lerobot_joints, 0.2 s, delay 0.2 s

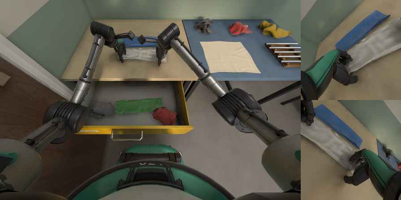R joints 59 13 -44 82 16 -79 41, 648 -49 795, 2 0 -100, 100 1 2, 54, tips 15 12 124, 21 82 126, 4 82 125, -12 82 122, -28 84 109. L joints 50 12 -20 82 12 -79 18, 671 163 796, 0 0 -100, -100 0 0, 55, tips 15 -12 124, 21 -81 125, 4 -82 125, -13 -82 122, -27 -83 110. Torso joints 178. Base. Head 0 50. Camera 162 0 1201, 47 0 -88, 0 -100 0
{"right_j1.pos": 58.9, "right_j2.pos": 13.2, "right_j3.pos": -44.5, "right_j4.pos": 82.2, "right_j5.pos": 16.2, "right_j6.pos": -79.5, "right_j7.pos": 40.6, "right_grip.pos": 57, "right_thumb_x.pos": 14.8, "right_thumb_y.pos": 12.3, "right_thumb_z.pos": 124.0, "right_index_x.pos": 20.7, "right_index_y.pos": 81.5, "right_index_z.pos": 125.9, "right_middle_x.pos": 4.1, "right_middle_y.pos": 81.7, "right_middle_z.pos": 125.5, "right_ring_x.pos": -12.5, "right_ring_y.pos": 82.0, "right_ring_z.pos": 121.9, "right_little_x.pos": -27.9, "right_little_y.pos": 84.1, "right_little_z.pos": 109.4, "left_j1.pos": 50.4, "left_j2.pos": 12.0, "left_j3.pos": -20.3, "left_j4.pos": 81.8, "left_j5.pos": 12.2, "left_j6.pos": -78.8, "left_j7.pos": 18.0, "left_grip.pos": 57, "left_thumb_x.pos": 14.8, "left_thumb_y.pos": -12.2, "left_thumb_z.pos": 124.1, "left_index_x.pos": 21.3, "left_index_y.pos": -81.4, "left_index_z.pos": 125.4, "left_middle_x.pos": 3.8, "left_middle_y.pos": -82.2, "left_middle_z.pos": 125.2, "left_ring_x.pos": -12.6, "left_ring_y.pos": -82.1, "left_ring_z.pos": 121.8, "left_little_x.pos": -27.5, "left_little_y.pos": -83.5, "left_little_z.pos": 109.7, "t1.pos": 177.6, "forward.pos": 0.0, "left.pos": 0.0, "turn_left.pos": 0.0, "pan.pos": 0.1, "tilt.pos": 50.0}

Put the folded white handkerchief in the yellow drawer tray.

{"right_j1.pos": 57.1, "right_j2.pos": 14.3, "right_j3.pos": -44.4, "right_j4.pos": 85.8, "right_j5.pos": 16.4, "right_j6.pos": -81.7, "right_j7.pos": 41.3, "right_grip.pos": 56, "right_thumb_x.pos": 14.8, "right_thumb_y.pos": 12.1, "right_thumb_z.pos": 124.0, "right_index_x.pos": 20.5, "right_index_y.pos": 81.8, "right_index_z.pos": 126.0, "right_middle_x.pos": 4.2, "right_middle_y.pos": 81.5, "right_middle_z.pos": 125.0, "right_ring_x.pos": -12.5, "right_ring_y.pos": 82.2, "right_ring_z.pos": 121.9, "right_little_x.pos": -27.7, "right_little_y.pos": 83.3, "right_little_z.pos": 109.4, "left_j1.pos": 47.7, "left_j2.pos": 13.0, "left_j3.pos": -20.0, "left_j4.pos": 86.4, "left_j5.pos": 12.3, "left_j6.pos": -81.0, "left_j7.pos": 18.7, "left_grip.pos": 57, "left_thumb_x.pos": 14.9, "left_thumb_y.pos": -12.0, "left_thumb_z.pos": 124.1, "left_index_x.pos": 20.5, "left_index_y.pos": -81.4, "left_index_z.pos": 125.4, "left_middle_x.pos": 3.8, "left_middle_y.pos": -81.8, "left_middle_z.pos": 125.5, "left_ring_x.pos": -12.6, "left_ring_y.pos": -82.2, "left_ring_z.pos": 121.8, "left_little_x.pos": -27.5, "left_little_y.pos": -82.5, "left_little_z.pos": 109.7, "t1.pos": 177.2, "forward.pos": -0.1, "left.pos": 0.0, "turn_left.pos": 0.0, "pan.pos": 0.1, "tilt.pos": 50.0}
